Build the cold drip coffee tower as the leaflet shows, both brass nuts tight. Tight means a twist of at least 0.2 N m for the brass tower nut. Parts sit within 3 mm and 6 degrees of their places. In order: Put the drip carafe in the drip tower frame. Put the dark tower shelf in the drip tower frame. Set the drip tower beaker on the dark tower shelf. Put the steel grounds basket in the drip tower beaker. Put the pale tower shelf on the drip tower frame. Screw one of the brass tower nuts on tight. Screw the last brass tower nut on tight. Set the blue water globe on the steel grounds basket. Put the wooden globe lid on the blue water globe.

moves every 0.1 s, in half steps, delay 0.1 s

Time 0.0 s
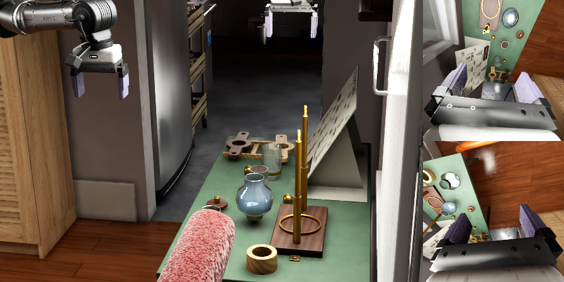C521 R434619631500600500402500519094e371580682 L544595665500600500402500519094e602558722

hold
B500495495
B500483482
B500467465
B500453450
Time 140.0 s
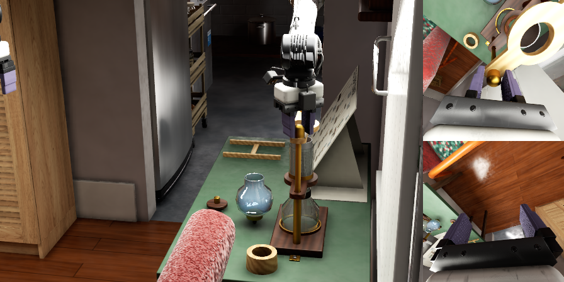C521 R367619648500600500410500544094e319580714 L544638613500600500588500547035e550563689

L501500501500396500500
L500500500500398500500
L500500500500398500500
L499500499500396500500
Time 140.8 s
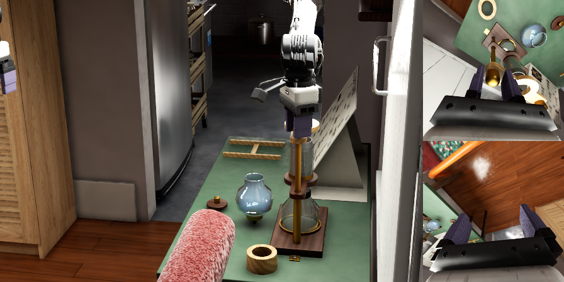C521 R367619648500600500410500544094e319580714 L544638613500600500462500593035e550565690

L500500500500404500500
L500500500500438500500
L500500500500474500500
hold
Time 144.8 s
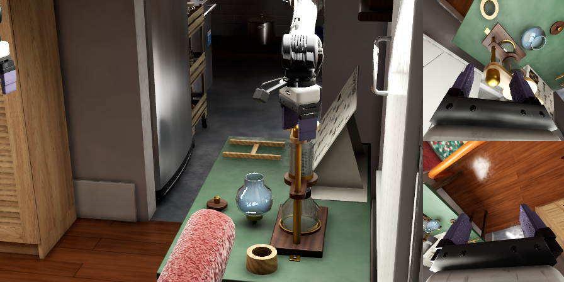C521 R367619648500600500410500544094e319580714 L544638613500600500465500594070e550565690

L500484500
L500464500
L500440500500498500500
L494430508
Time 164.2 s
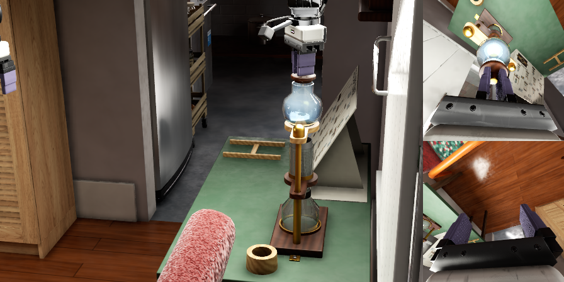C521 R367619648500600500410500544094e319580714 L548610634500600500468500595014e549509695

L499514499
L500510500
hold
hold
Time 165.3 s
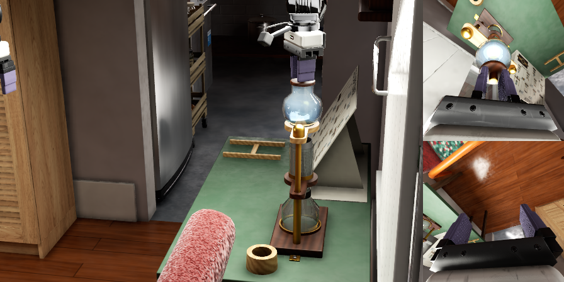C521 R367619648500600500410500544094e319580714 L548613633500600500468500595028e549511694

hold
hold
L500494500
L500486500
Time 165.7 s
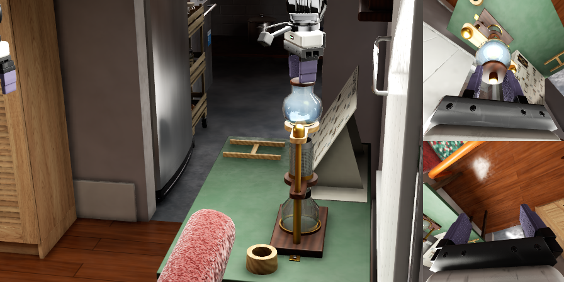C521 R367619648500600500410500544094e319580714 L548613633500600500468500595040e549511694

L497472500
L496460501
L483458506e487462510
L460466514e483458506
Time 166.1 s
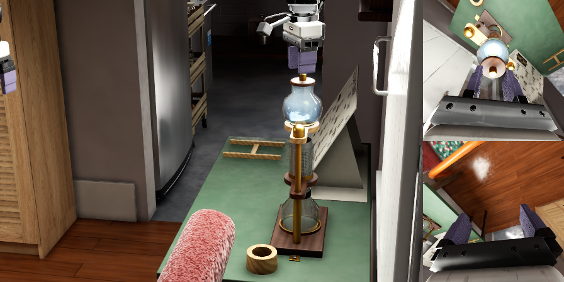C521 R367619648500600500410500544094e319580714 L547607634500600499468501595040e549508695

L435480522e479460501
L415492531e476462496
L402500535e473466487
L398502536e469468480
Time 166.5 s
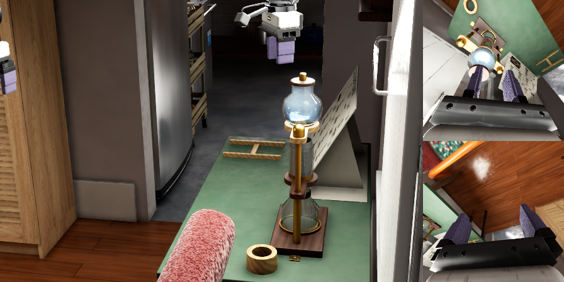C521 R367619648500600500410500544094e319580714 L533603639501600499468501595040e544500696

L398506536e466472474
L399506535e463476469
L405506532e462478467
L416504529e463484469
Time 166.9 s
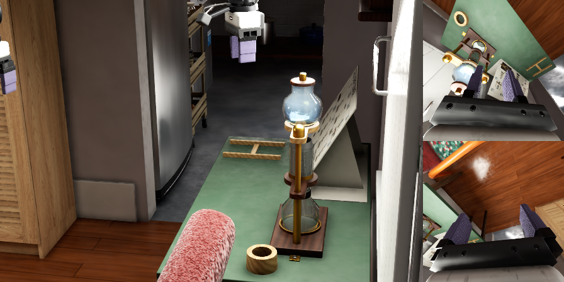C521 R367619648500600500410500544094e319580714 L512604646501600499468501595040e537493691

L436504524e472488474
L459502515501500501500e482492482
L477502508
L490500501
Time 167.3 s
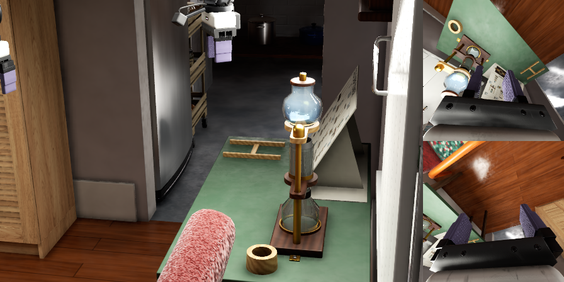C521 R367619648500600500410500544094e319580714 L501605650500600500468500595040e531490685

hold
hold
L501500501
hold
hold
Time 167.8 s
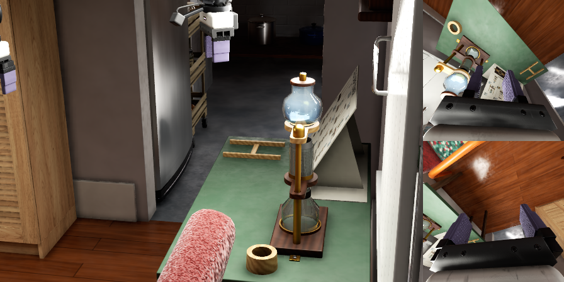C521 R367619648500600500410500544094e319580714 L500605651500600500468500595040e530490684

hold
hold
hold
hold
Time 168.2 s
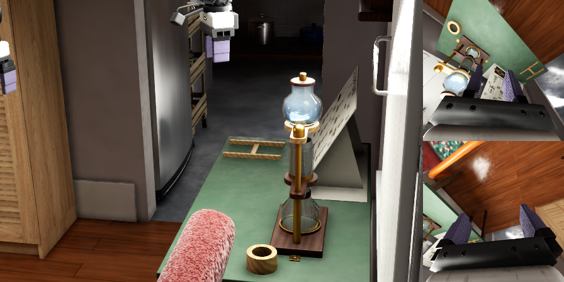C521 R367619648500600500410500544094e319580714 L500605651500600500468500595040e530490684

hold
hold
hold
hold
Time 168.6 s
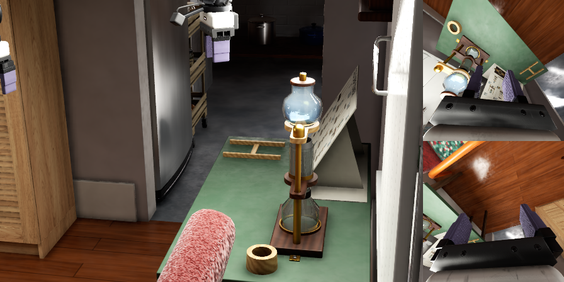C521 R367619648500600500410500544094e319580714 L500605651500600500468500595040e530490684

done
